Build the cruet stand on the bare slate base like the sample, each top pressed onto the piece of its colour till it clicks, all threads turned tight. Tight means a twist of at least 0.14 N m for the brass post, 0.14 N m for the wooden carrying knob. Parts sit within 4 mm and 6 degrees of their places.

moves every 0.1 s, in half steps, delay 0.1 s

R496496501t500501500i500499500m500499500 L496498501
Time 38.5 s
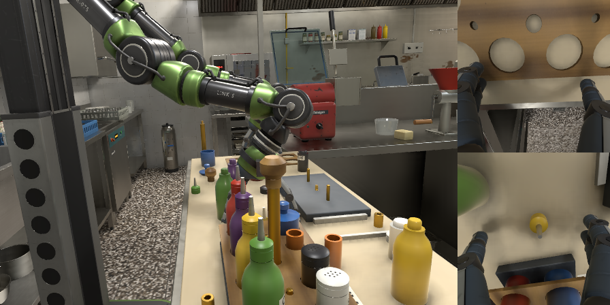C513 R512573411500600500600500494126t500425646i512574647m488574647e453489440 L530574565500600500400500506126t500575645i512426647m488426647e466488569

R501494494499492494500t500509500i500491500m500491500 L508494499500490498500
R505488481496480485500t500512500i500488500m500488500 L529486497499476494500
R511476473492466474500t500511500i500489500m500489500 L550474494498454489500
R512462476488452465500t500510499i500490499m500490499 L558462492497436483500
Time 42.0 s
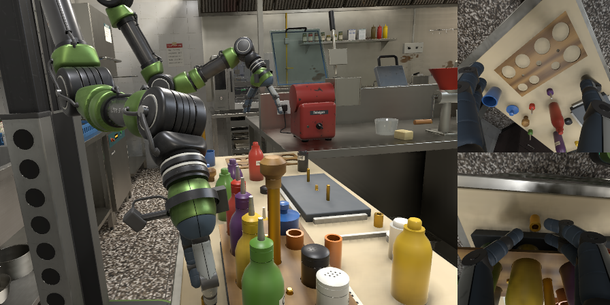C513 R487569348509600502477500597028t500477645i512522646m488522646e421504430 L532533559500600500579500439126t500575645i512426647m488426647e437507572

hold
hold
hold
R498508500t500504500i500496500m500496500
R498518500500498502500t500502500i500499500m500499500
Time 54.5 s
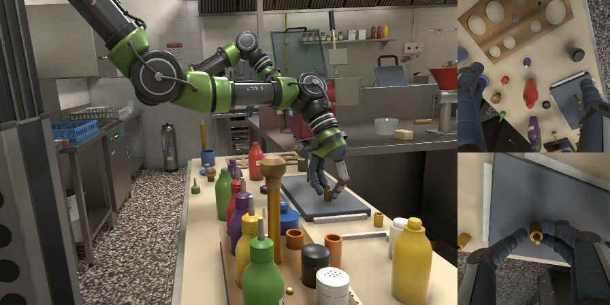C513 R555569432505599510455494589017t500483645i512517646m488517646e461499421 L533533523500600500587500451126t500575645i512426647m488426647e437507522

R498498500500500500500i500501500
R498490500t500495500i500504500m500505500
R498476500i500504500
R498460500
R498448498500498500500
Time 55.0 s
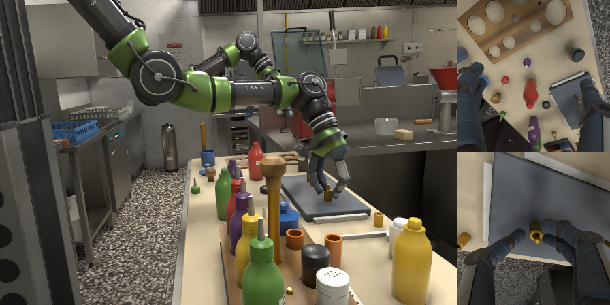C513 R555567432505599510455494589025t500478645i512520646m488521646e461499421 L533533523500600500587500451126t500575645i512426647m488426647e437507522

R504440490498492500500t500499501
R512438480494482501500
R524446464492466501500
R538460445489448502500
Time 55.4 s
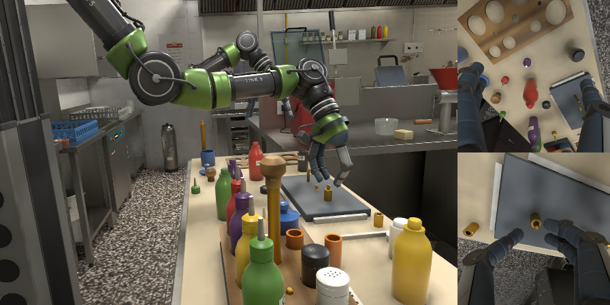C513 R556559431505600508450495587027t500477646i512521646m488522647e461499420 L533533523500600500587500451126t500575645i512426647m488426647e437507522

R548476431488434502500
R556490420488424502500
R559502415490420500500
R559512413492418499500
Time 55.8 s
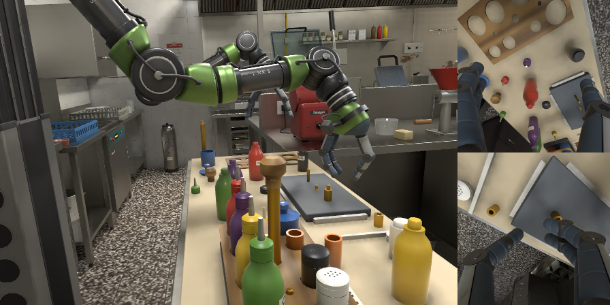C513 R564555420501600503423498564027t500477646i512521646m488522647e465497415 L533533523500600500587500451126t500575645i512426647m488426647e437507522

R554528420494426499500
R541548436496440499500
R528558456496458497500
R513562474
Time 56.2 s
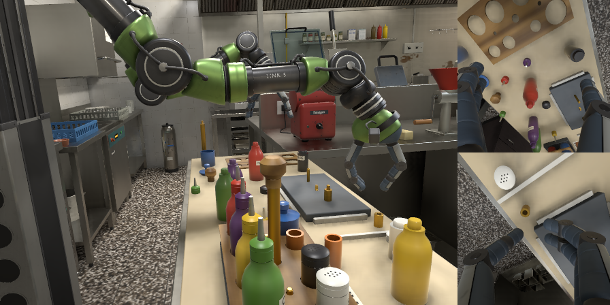C513 R573560408499600500405499531027t500477646i512521646m488522647e471493409 L533533523500600500587500451126t500575645i512426647m488426647e437508522

R504550488
R499532496
hold
hold
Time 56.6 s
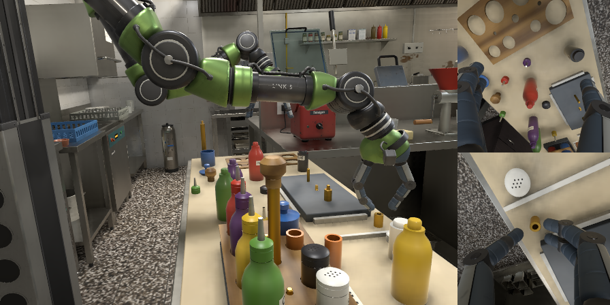C513 R574568406500600500403500524027t500477646i512521646m488522647e472492409 L533533523500600500587500451126t500575645i512426647m488426647e437508522

hold
hold
R498508502502500500500t500504500i500497500m500496500
R498518502t500504499i500499500m500498500
